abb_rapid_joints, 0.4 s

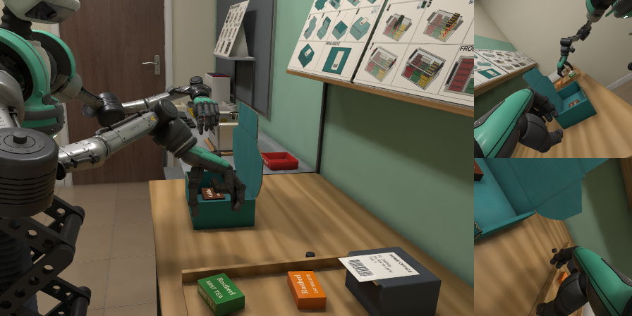R joints 51 67 -53 132 31 -84 42, 470 -262 118, 6 -37 -93, 99 15 0, 75, tips 15 2 125, 24 92 125, 6 91 126, -10 40 66, -22 39 60. L joints 48 39 -8 68 106 -102 -74, 526 277 170, -2 -50 -87, -7 87 -50, 21, tips 15 -29 124, 21 -65 125, 4 -65 125, -13 -66 122, -28 -67 109. Torso joints 217. Base. Camera 313 -1041 459, 24 93 -28, 97 -24 3
T_ROB_R: MoveAbsJ [51.0,67.2,-52.6,131.6,31.2,-84.1,41.9], vmax, fine, tool0;
T_ROB_R: g_MoveTo 74.9;
T_ROB_R: Set_thumb [14.9,1.7,124.6];
T_ROB_R: Set_index [24.0,91.7,125.5];
T_ROB_R: Set_middle [6.2,91.4,125.6];
T_ROB_R: Set_ring [-9.6,40.2,65.7];
T_ROB_R: Set_little [-21.5,38.9,59.8];
T_ROB_L: MoveAbsJ [48.3,39.4,-8.3,68.0,106.4,-102.4,-73.6], vmax, fine, tool0;
T_ROB_L: g_MoveTo 21.1;
T_ROB_L: Set_thumb [14.8,-28.6,124.2];
T_ROB_L: Set_index [21.1,-64.5,124.9];
T_ROB_L: Set_middle [4.2,-64.8,125.1];
T_ROB_L: Set_ring [-12.7,-65.7,121.9];
T_ROB_L: Set_little [-27.6,-67.2,109.0];
Set_torso [216.8];
Set_base [0.0,0.0,0.0];

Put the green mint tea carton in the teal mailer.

T_ROB_R: MoveAbsJ [43.8,93.7,-49.5,130.8,42.3,-55.5,35.8], vmax, fine, tool0;
T_ROB_R: g_MoveTo 74.8;
T_ROB_R: Set_thumb [14.9,1.9,124.6];
T_ROB_R: Set_index [24.1,92.6,125.6];
T_ROB_R: Set_middle [6.1,91.6,125.6];
T_ROB_R: Set_ring [-9.6,40.2,65.8];
T_ROB_R: Set_little [-21.4,39.0,59.9];
T_ROB_L: MoveAbsJ [48.3,39.4,-8.3,68.0,106.3,-102.4,-73.6], vmax, fine, tool0;
T_ROB_L: Set_thumb [15.4,-28.5,124.2];
T_ROB_L: Set_index [21.1,-64.0,124.9];
T_ROB_L: Set_middle [4.5,-65.0,124.8];
T_ROB_L: Set_little [-27.3,-66.9,108.7];
